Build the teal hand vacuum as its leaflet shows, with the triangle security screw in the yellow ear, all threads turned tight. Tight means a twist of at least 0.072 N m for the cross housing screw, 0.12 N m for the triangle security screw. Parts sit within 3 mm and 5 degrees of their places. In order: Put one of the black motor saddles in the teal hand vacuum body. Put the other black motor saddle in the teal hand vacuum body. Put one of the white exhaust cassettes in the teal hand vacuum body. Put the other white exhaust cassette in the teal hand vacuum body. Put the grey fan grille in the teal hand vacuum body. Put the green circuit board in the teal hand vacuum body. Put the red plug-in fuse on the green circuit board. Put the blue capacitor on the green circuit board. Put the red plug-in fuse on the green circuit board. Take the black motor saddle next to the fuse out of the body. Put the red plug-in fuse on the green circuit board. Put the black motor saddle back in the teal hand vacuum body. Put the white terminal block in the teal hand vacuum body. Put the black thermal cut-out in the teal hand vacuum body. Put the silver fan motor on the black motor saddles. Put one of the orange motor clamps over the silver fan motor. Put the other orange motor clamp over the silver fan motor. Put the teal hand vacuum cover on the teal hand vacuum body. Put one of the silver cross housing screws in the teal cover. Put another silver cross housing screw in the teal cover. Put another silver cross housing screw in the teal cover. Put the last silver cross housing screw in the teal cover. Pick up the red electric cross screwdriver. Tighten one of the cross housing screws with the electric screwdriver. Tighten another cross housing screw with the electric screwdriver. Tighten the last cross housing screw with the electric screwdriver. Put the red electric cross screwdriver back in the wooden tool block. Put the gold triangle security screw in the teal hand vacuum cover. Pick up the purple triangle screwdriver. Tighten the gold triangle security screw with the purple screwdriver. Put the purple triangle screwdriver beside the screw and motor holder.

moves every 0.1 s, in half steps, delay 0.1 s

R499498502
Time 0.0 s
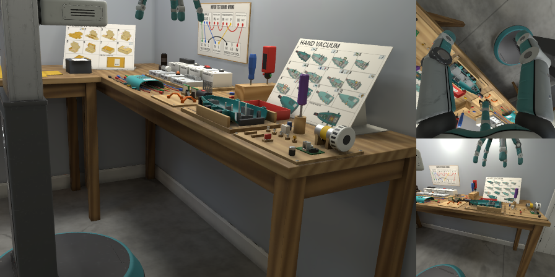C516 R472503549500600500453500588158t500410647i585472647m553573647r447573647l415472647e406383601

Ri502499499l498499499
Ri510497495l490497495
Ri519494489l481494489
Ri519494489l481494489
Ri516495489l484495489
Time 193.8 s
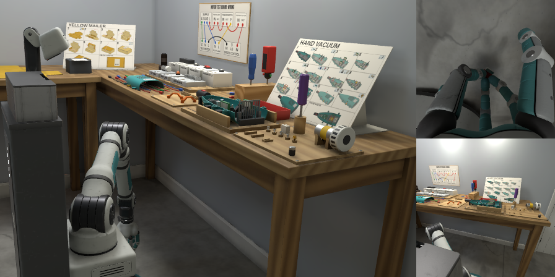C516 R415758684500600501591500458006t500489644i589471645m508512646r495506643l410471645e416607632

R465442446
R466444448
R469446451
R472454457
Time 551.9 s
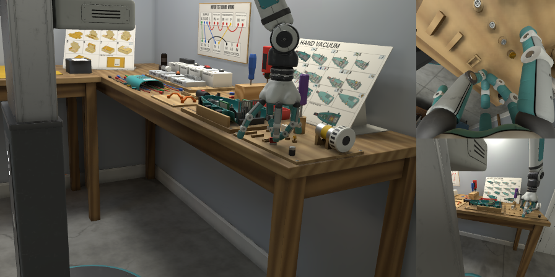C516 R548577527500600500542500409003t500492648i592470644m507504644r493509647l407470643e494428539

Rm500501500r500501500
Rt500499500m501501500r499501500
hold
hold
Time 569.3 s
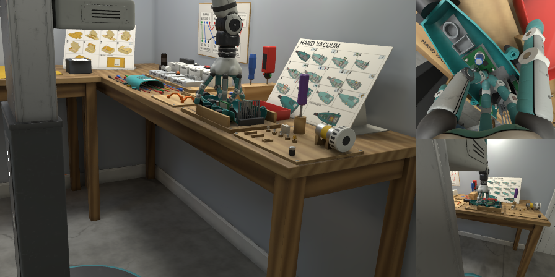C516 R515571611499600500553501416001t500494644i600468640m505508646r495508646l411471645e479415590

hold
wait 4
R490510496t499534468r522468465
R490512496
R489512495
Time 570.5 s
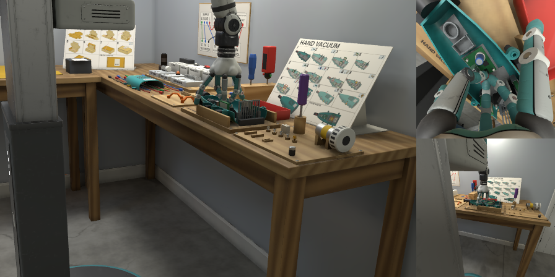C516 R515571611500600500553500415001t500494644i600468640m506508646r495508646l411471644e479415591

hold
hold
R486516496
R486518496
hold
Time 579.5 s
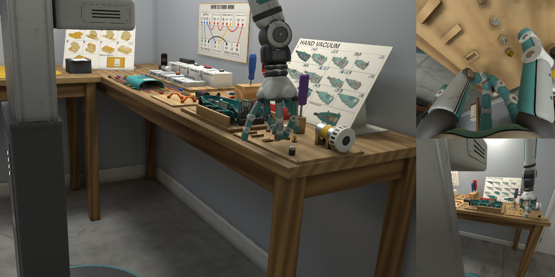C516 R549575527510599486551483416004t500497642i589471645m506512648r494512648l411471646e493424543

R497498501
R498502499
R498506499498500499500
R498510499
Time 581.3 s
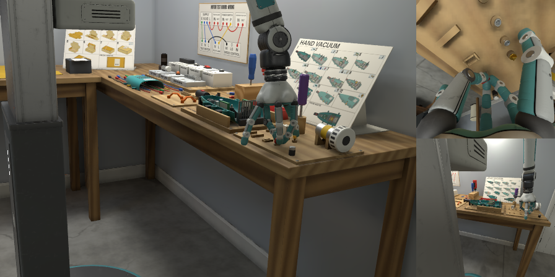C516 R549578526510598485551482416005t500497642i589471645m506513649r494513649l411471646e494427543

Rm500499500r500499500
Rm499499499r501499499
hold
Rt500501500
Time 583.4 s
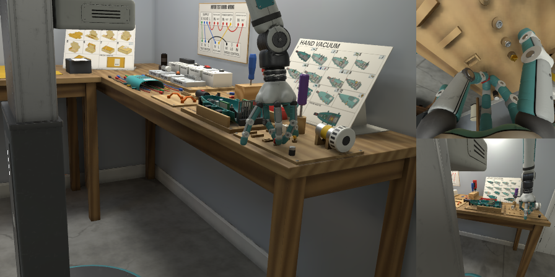C516 R548578527510598485551482416007t500496643i589471645m507514649r493513649l411471646e494426543

Rt500498498m500499497r501499496
Rt500497498m500500497
Rt500497498m501501497r500500497
Rt500498499m501502500r500501499
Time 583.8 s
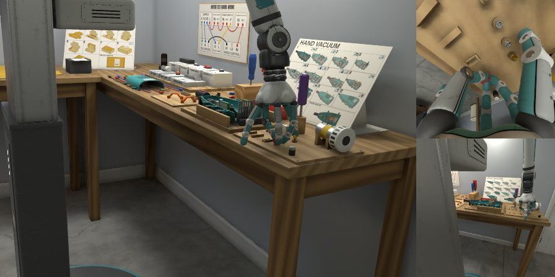C516 R548578527510598485551482416008t500493641i589471645m508514647r493513646l411471646e494426543

Rt500498500m501502501r499502501
Rt500492506i524492484m501498500r498499501l476492483
Rt500493504i523492485m499496498r499497499l477492485
Rt500492505i521493486m500497499r499499500l480493485
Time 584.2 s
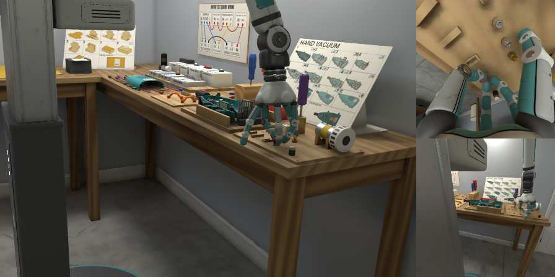C516 R548578527510598485551482416014t500488644i599468640m509514647r492513647l401468640e494426543

Rt500497502r500499500l492497493
Rt500502500i501500499m499498499r501498499l499500499
Rt500500501i501500499m500500501r499500501l497499497
Rt500501500
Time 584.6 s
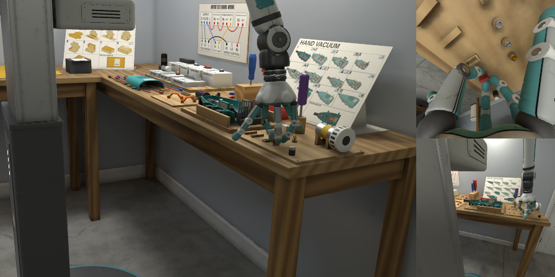C516 R548578527510598485551482416013t500485646i611464631m508511646r492511646l390464632e494426543

Rt500499501i503499497m501501501
Rr500501500l496499496
R496496500502504501500
R496494500507508504500
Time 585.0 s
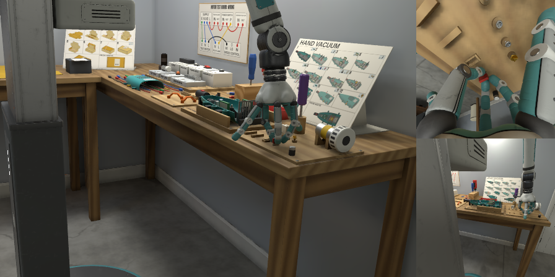C516 R548578527510598485551483416015t500484647i611464631m509512647r491512647l390464631e494426543

R497492498509508505500
R498490499509508505500
R498490499510508506500
R497492501510508506500
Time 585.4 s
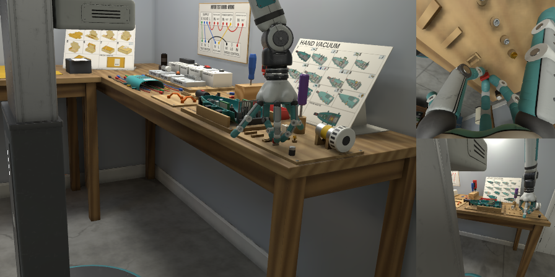C516 R548577527505599491546490412015t500484647i611464631m509512647r491512647l389464631e494426541

R497494501
R498496499502502501500
hold
hold
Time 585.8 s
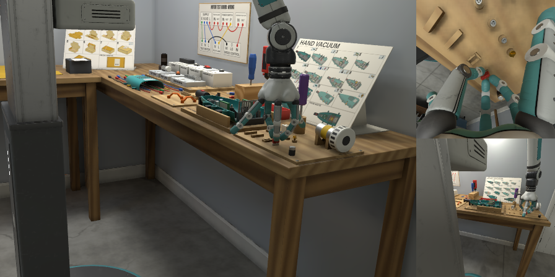C516 R548576527502600495543494410015t500484647i611464631m509512647r491512647l389464631e494426540

hold
R497500501
hold
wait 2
Rt500504500i502499498m498497500r502497500l498499498
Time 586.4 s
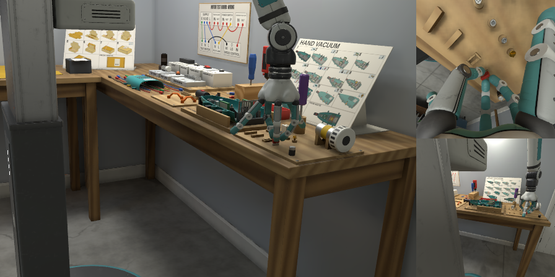C516 R548576527502600495543494410015t500484647i611464631m509512647r491512647l389464631e494426540

Rt500506500m497496500r503496500
Rm497496500
Rt500506500m496495500r503496500
Rm496495500r503495500
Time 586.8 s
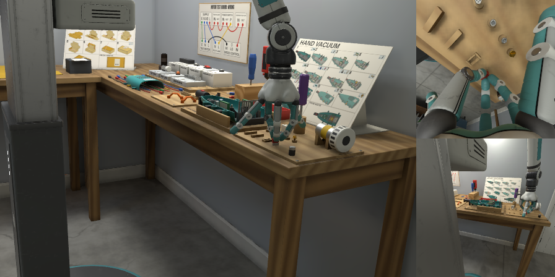C516 R548576527502600495543494410007t500490647i612463630m507509648r493510647l389464631e494426540

Rt500502499m498498499r501498499
Rt500505496i499500501m496496495r503496496l500500499
Rt500508494i496502504m495494494r505495495l503501503
Ri493503506l506502505
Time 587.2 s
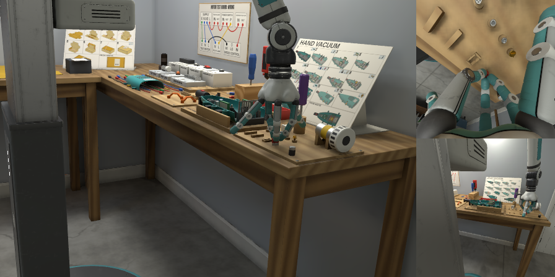C516 R548576527502600495543494410005t500490647i611464631m506508647r493508647l391465632e494426540

Rt500508496i492503506l507502505
Ri493502506r504495497l506502505
Ri494502505l506502504
Ri494502504l506502504
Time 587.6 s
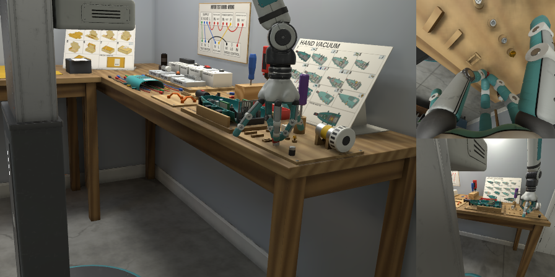C516 R548576527502600495543494410004t500491647i603467637m506508647r493508647l397467638e494426540

hold
Ri498501501l505502503
Ri496501502l505502503
Ri494502503l505502503
hold
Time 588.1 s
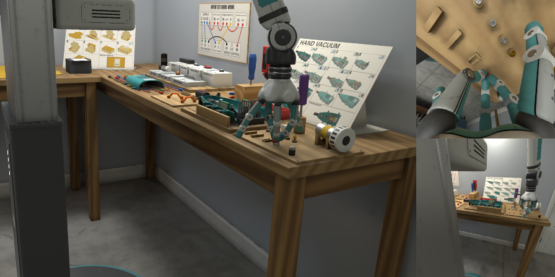C516 R548576527502600495543494410004t500491647i597469641m506508647r493508647l405469642e494426540

Ri495501503l503501501
R498498499i496501502
R499498497
R499498494l503501501
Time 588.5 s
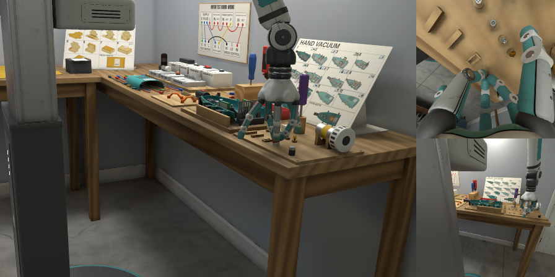C516 R548576527502600495543494410004t500491647i591470645m506508647r493508647l409471644e494426540

R499498494
R500498496
hold
hold
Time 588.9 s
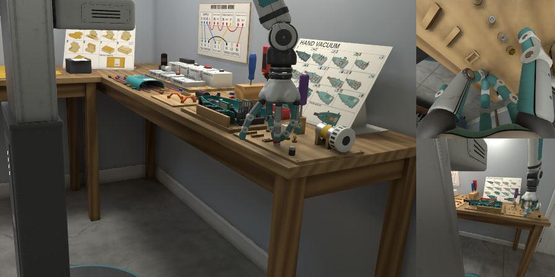C516 R548576526502600495543494410004t500491647i589471645m506508647r493508647l411471645e494427540

R498498499
hold
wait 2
R499496497509500505500
R500496496517500510500
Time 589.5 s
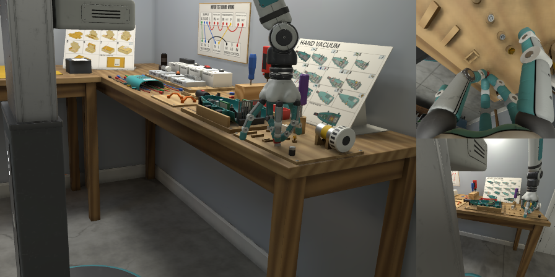C516 R548576525501600497543497410004t500491647i589471645m506508647r493508647l411471645e494427539

R501496494520498513500
R503498495521498515500
R502500497521500515500t500503498i501500499m496497498r504497498l498499500
R502500497519500512500i503499498l496498498
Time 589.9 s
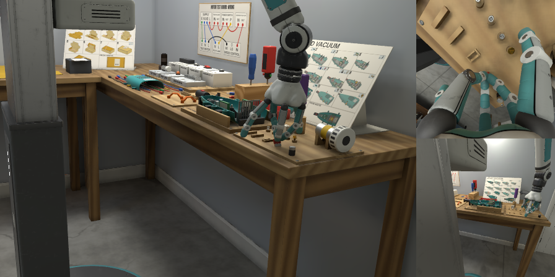C516 R549576525490599512543516411000t500495645i589471645m506505645r493506646l411471645e495433533

R499500497512498507500t500497502i523492484m500503501r502501501l476492484
Rt500497502r504497502
R497500501r505496503
Rt500502499i507498494m497498499r504497498l494498495
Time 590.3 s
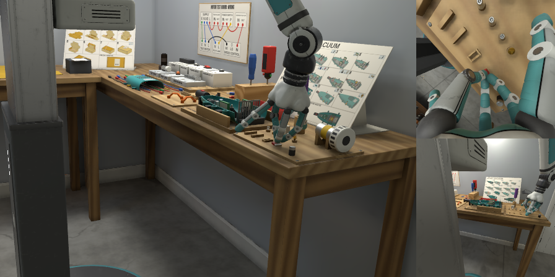C516 R549576525486597518543522413002t500492647i610464631m507508647r494506650l389464631e496436532

Rt500506497i498501502m494495497r505496494l501500501
Rt500507496i494502505m494494496r505496493l506502505
R498498499t500506497l507502506
Ri494502505l506502505
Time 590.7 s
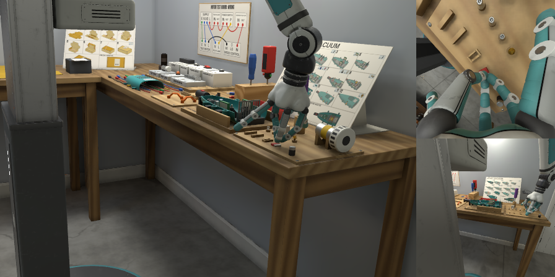C516 R549576524486597517543522413000t500495645i607465634m506506646r494506647l392465634e496436532

R497496501t500504498m495496497r505496496l504501503
R496490502t500498500i500501500m499501499r501501498l499500500
R496484502500502500500t500488501i506498495m504508500r496508499l495498495
R497474501499508502500t500483501i509497493m506512500r494511500l492498493
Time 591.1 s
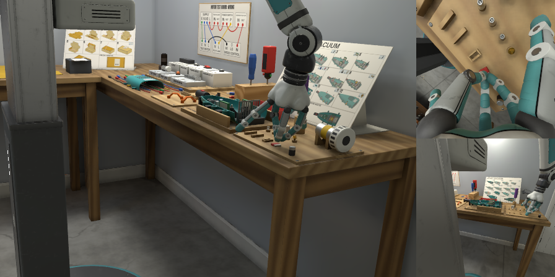C516 R549575525486598518543522412003t500492646i605466635m507507646r493507646l394465635e495434532

R497468501496518502500l493498494
R497464501495532504500
R497464501494544506500r498503500
R497464501491554506500m501501500
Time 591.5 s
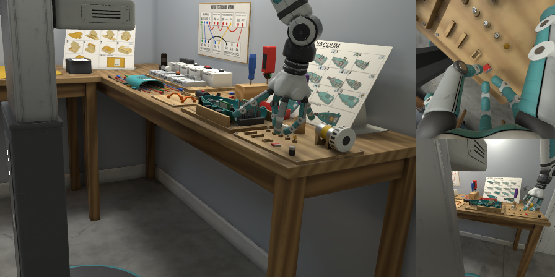C516 R549568525487598517521520404027t500478646i613463629m512518646r488517647l387463629e493429533

R496462502490562508500
R496460502490568508500
R496464502490570508500
R495470504490570508500
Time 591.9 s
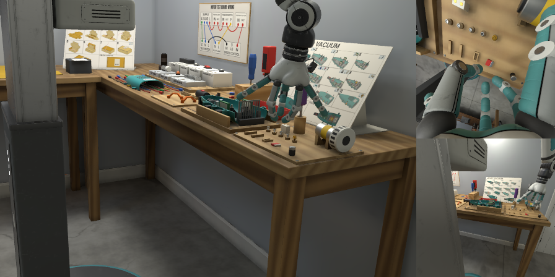C516 R549560525490598516471512405028t500478646i613463629m513518646r487518646l387463629e490422534

R493482507492570509500
R490504508492572509500
R491524506491570506500
R494532506491566506500
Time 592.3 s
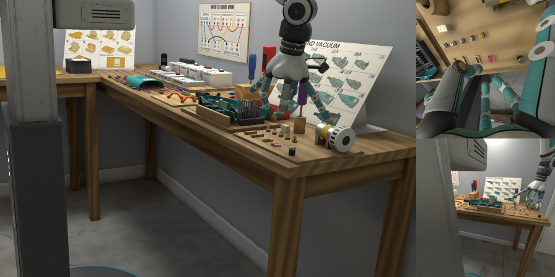C516 R547561526491599514426503432028t500478646i613463629m513518646r487518646l387463629e489421535

R495530504494562506500
R495528504495556504500
R495526504495548504500
R495524504495540504500
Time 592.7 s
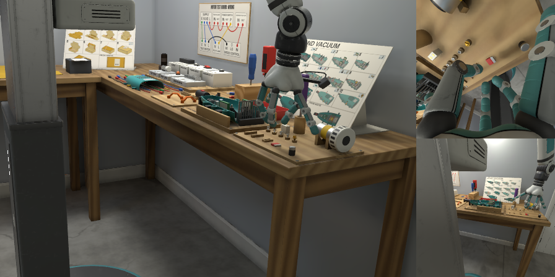C516 R547567527493599513405498469028t500478646i613463629m513518646r487518646l387463629e491424535

R496522502496532502500
R496516502497524501500
R497512501499518502500
R497506501500510500500
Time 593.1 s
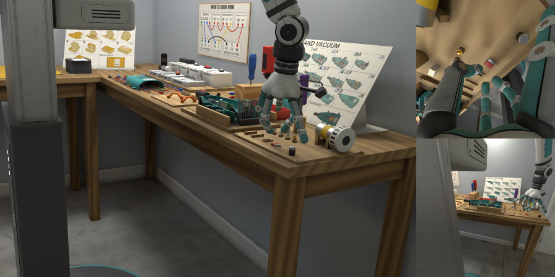C516 R547572527494599513401495489028t500478646i613463629m513518646r487518646l387463629e493427535

hold
hold
hold
R497510501
R496520502
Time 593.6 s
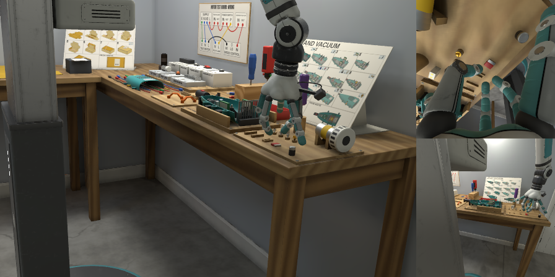C516 R547572527494599513401496490028t500478646i613463629m513518646r487518646l387463629e493427535

R497522501
R500516500500498500500
R497514501
R497510501
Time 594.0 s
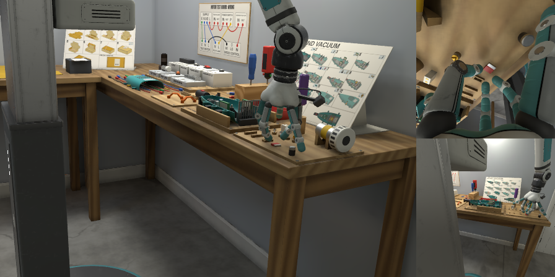C516 R547577528494599513401495489028t500478646i613463629m513518646r487518646l387463629e495431534

R497508501
R497506501
R497504501
hold
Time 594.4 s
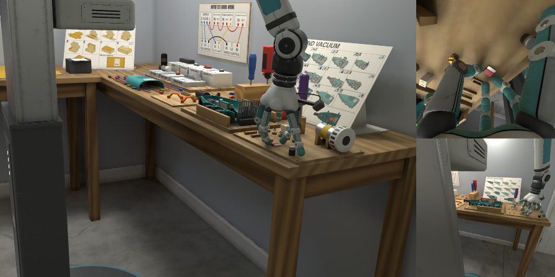C516 R546579528494599513401495489028t500478646i613463629m513518646r487518646l387463629e495432534

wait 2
Rt500503500m499497500r502498500
Rt500507500m496495500r504495500
Rt500510500m494492500r506492500
Rt500502499m499499499r501498499
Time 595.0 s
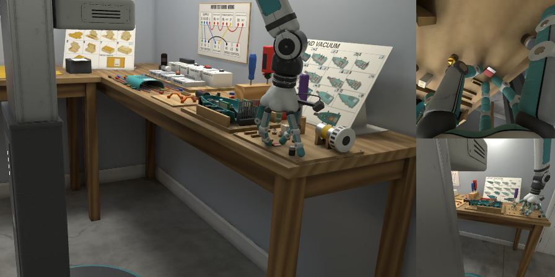C516 R546579528494599513401495489021t500482647i613463629m511515647r489515647l387463629e495432534

Rt500504498i498501502m497496498r503496498l502501502
R497500501t500504497i496502504m498496497l504501504
Ri494502505l505502505
Rr501498499l505501504
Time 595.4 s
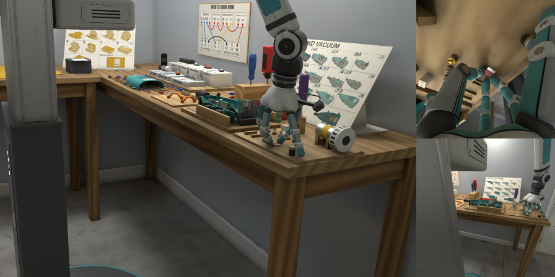C516 R546579528494599513401495489012t500487645i611464631m508512645r492511645l389464631e495432534

Ri496501503l504501503
Rt500502499i494502504m499497499r501498499l503501502
Rt500503499i494502505m498496499r502498499l505502504
Rt500504498i494502504m498496498r502498498l506502505
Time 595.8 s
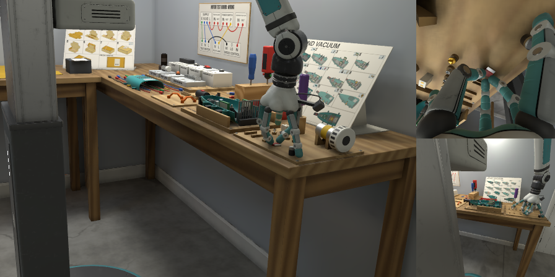C516 R547579528494599513401495489009t500488644i605466636m508511645r493509644l395466636e495432534

Ri494502504m497495497r502498498l506502504
Rt500505497i494502504r502498498l506502504
Ri494502504l503501502
Ri494502504l505501503
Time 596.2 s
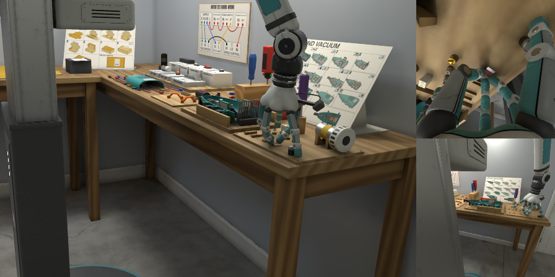C516 R547579527494599512401496489007t500488644i602467637m507511645r494507643l401468640e495432534

Ri494502504l505501503
Ri493502504l503501502
Rl502501501
hold
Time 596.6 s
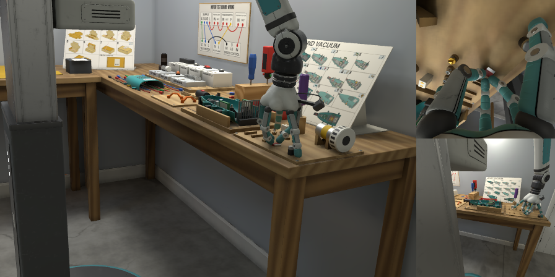C516 R547579527495599512401496489007t500488644i601467639m507512645r494507643l405469643e495432534

Ri493502504
R497500501l502501501
R497498501l502501501
R497496501
